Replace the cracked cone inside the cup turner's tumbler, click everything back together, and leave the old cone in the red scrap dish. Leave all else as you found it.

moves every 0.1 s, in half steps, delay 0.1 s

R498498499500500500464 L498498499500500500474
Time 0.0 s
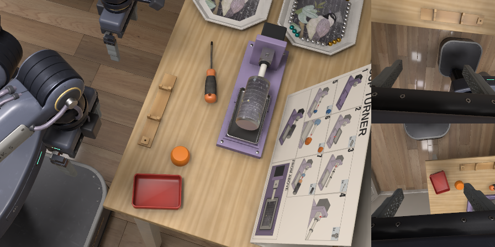C566 R458694324500600500529500596110e401646271 L469721402500600500472500404110e395640415

R505504498504502500500 L505500498497496501500
R518514499511506501500 L519502498495490502500
R537524497519512502500 L537504495490482502500
R552532497525518503500 L553508491486476502500
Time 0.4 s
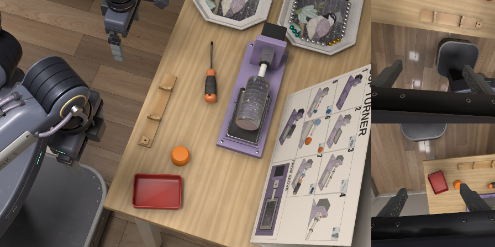C566 R460695324500600505531496595089e402646270 L472721402499600497476497403106e397640415

R559536496530520503500 L561508491483472503500
R563538498530520503500 L563508492480470504500
R563538496531520503500 L566508491480468504500
R565540497531522503500 L568510492481468502500
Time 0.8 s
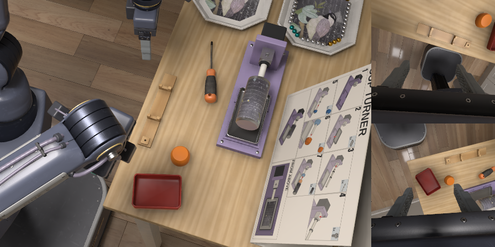C566 R473703324499597525545478587074e408651266 L485723400498599484497484401084e410641413

R565538497531522503500 L568508492481470502500
R565538497531522503500 L568508492481470502500
R565536497532520502500 L568508492480468504500
R565536497530520501500e540550470 L569508490480468504500
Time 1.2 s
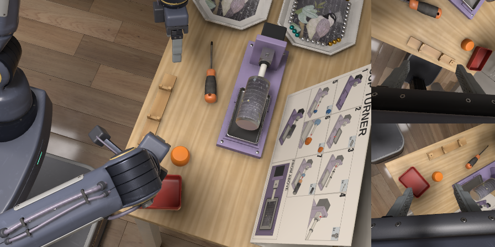C566 R488712323502589546558461572074e415658262 L500726398500596471519471406084e423645413

R565534497530520503500e539554472 L568506492481470502500
R566536495531522503500 L568506492481470502500
R567536493531522503500 L568506492481470502500
R567536493532522502500 L570508492480468504500
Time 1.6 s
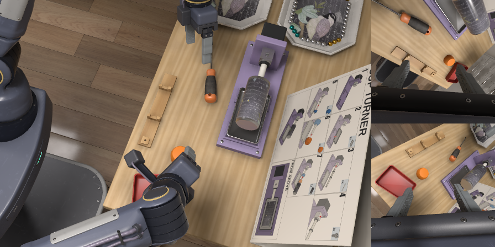C566 R504721322510575566570448549074e425672255 L516728396506590457543459419084e438653413

R564534494530520501500 L569508490480468504500
R562532493530520503500 L569508490480468504500
R553528496525516503500 L564512485481468502500
R539520496519512502500 L559516483481468502500
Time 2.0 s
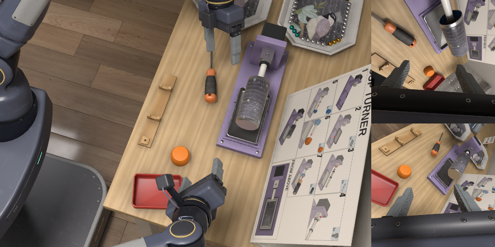C566 R516727321517562577575442530074e430681253 L529729395512585448559452435084e446659414

R521510498511508501500 L552522478481468502500
L545526474481470502500
R498498499 L538530469480470504500
L531532466482470505500
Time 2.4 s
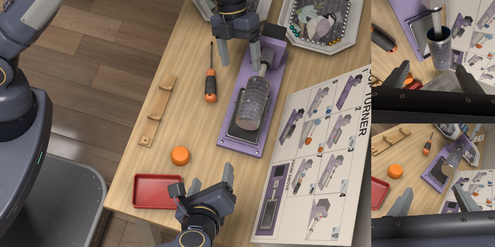C566 R520729321520556580577440523074e433687252 L540735390522577441572446457084e452665414

L523530469486476502500
L514522475491482500500
L505512485494490499500
L499502493497496501500
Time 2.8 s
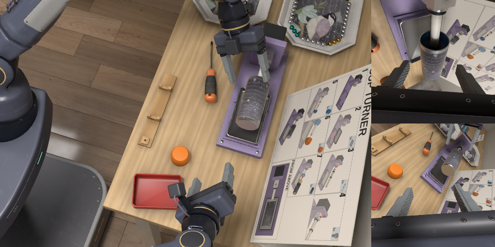C566 R520729321520557580577440523074e433687252 L545741384530573438579445474084e455668414

hold
L498498499
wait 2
R496498498
R495498497 L495496497
